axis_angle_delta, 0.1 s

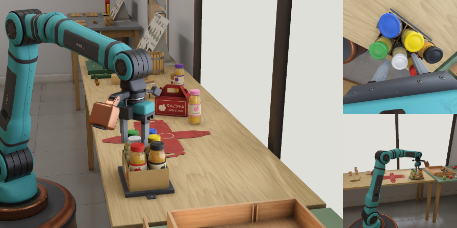R 650 -465 130, 0 0 -100, 89 -45 0, 60. Base. Camera 898 -1810 656, -10 95 -31, 99 11 0

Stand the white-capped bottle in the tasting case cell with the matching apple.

position: 0.0 0.0 3.3; rotation: -1.00 -0.02 0.02 0.1
base: 0.0 0.0 0.0
